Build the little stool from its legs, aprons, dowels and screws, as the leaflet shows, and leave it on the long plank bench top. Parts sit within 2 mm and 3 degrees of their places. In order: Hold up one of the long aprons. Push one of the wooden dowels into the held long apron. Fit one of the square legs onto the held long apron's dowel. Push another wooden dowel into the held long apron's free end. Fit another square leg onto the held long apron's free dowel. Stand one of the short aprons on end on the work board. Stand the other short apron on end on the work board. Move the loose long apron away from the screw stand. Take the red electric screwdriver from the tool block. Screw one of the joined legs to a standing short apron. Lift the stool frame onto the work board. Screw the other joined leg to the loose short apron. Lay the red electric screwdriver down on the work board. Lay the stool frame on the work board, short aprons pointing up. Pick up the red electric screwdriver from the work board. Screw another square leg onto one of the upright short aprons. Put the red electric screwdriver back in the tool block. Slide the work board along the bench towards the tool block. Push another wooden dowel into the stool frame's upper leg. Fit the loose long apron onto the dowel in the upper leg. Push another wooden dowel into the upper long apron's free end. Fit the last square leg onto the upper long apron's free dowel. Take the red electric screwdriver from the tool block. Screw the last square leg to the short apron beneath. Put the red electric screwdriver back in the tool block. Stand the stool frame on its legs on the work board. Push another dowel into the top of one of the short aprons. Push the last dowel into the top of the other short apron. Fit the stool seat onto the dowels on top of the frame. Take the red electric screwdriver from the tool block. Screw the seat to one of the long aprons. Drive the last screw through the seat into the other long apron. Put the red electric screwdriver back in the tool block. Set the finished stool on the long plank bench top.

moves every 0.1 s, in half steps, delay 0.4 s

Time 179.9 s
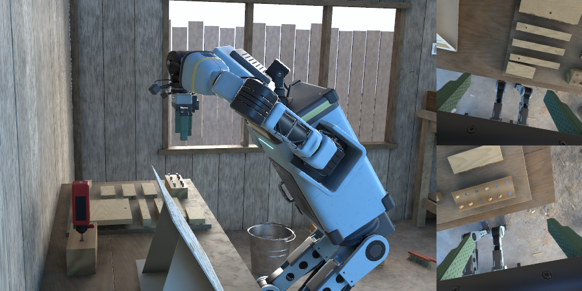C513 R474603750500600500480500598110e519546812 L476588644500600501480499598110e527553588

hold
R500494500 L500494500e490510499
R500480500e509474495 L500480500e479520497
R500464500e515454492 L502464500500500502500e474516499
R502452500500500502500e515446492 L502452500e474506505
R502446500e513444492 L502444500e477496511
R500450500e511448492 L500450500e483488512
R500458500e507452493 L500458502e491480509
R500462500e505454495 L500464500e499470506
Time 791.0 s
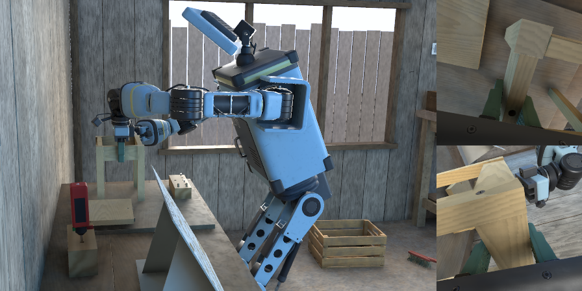C513 R411613736492494400500400506049e465612850 L421622700498600509477491597019e480563645

hold
L501498476512498502500
Le520502469
hold
hold
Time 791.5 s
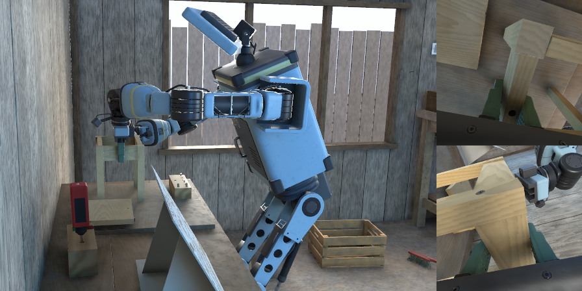C513 R411613736492494401500400506049e466612850 L421622700497599510477489597019e481564644

R495528521 L498498482510498501510
R496528515 L496498488508498501509
R499528506 L496500501508500501500
R500528500 L494500503504500501500
L497502504
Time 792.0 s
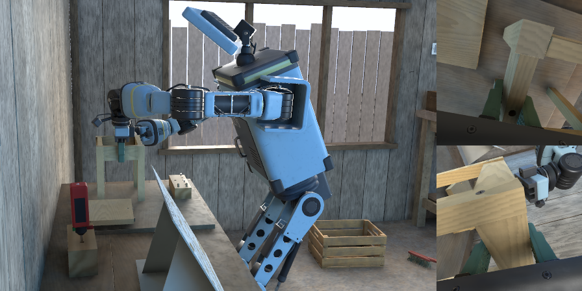C513 R411613736492494400500400506049e466612850 L421622700497599511477489597020e481563644

L498504502502500500500
hold
R500526502 L498500500
R500514500 L496492503504500499500
R502504498500502498523 L496484503506502501500
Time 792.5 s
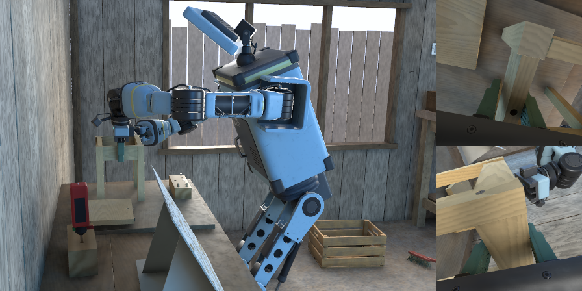C513 R411613736492494401500400506049e466612849 L420621700496599513477487596028e481563643

R502502498 L498480502508502503500
R503500504500500500500 L500480502508502503500
R504500528 L500488500
R505504554502500500500
R504506562512500500500 L500502502
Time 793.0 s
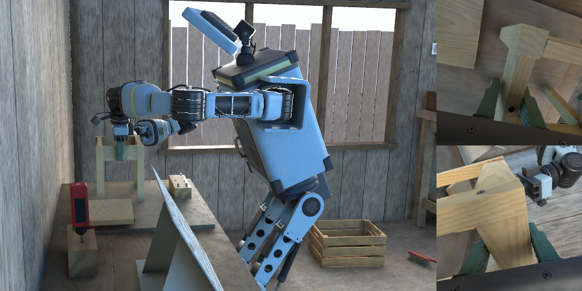C513 R411614736491494401500400506061e466611850 L420619700496599516477483596028e482563643

R505502552527498503468
R501496522543496504500e474414536
R497496496555496505500e457406512
R496492484561496506500e450408490
R494490485563496506500e450412474
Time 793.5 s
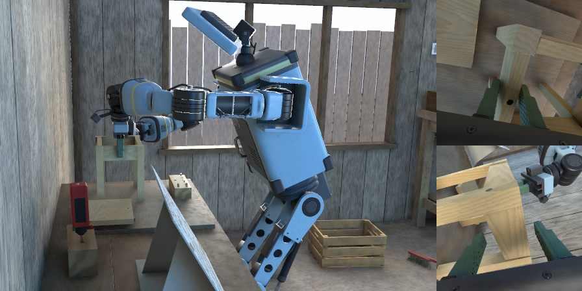C513 R412614747492500400501400500070e469608857 L420617701495598519478480596028e482563641

R494492487565496505500
R492490489565494505500
R491488491565492503500
R493486491565492503500
R493482493563490502500
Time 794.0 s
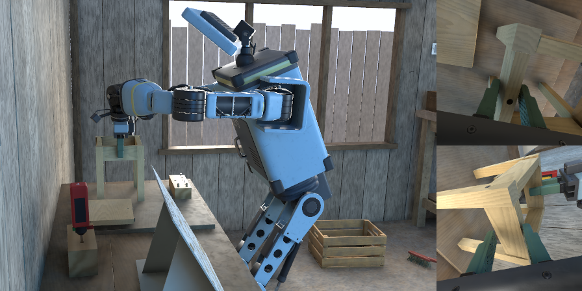C513 R412611745494549413506413451040e459585859 L420617700495598519478480596028e482563641

R495480495563490502500
R497480494563488500500
R497480492560488498500
R497482494552490497500
R497486496540492499500
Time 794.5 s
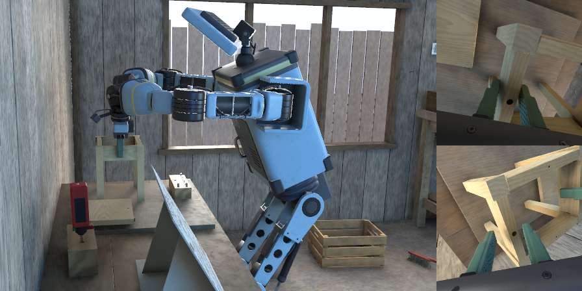C513 R410607743497589454514455412040e446564840 L420617700495598519478480596028e482563641

R500492498522494499500
hold
hold
hold
R502524498498500500500
